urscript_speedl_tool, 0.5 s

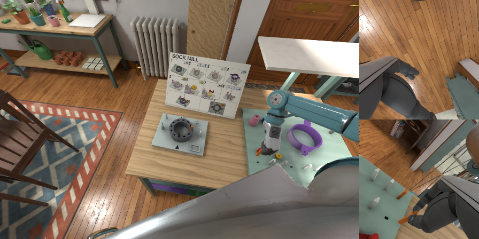R 349 597 274, 1 100 0, -26 1 -97, 1, tips 15 34 124, 16 56 125, 6 44 64. L -254 786 -476, 15 25 -96, 18 -96 -22, 96, tips 15 12 123, 21 -106 124, 4 -106 125. Base. Head -21 54. Camera 1504, 0 81 59, 100 0 0

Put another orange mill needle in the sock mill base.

speedl(in_tool([-0.143, -0.041, -0.086, -0.01, -0.01, 1.20]), a=5) # right
rq_move(255) # right
set_thumb([0.000, 0.000, 0.000]) # right
set_index([0.000, 0.000, 0.000]) # right
set_middle([0.000, 0.000, 0.000]) # right
speedl(in_tool([0.000, 0.000, 0.000, 0.00, 0.00, 0.00]), a=5) # left
rq_move(0) # left
set_thumb([0.000, 0.000, 0.000]) # left
set_index([0.000, 0.000, 0.000]) # left
set_middle([0.000, 0.000, 0.000]) # left
set_base([0.000, 0.000, 0.000])
set_head([0.00, 0.00])
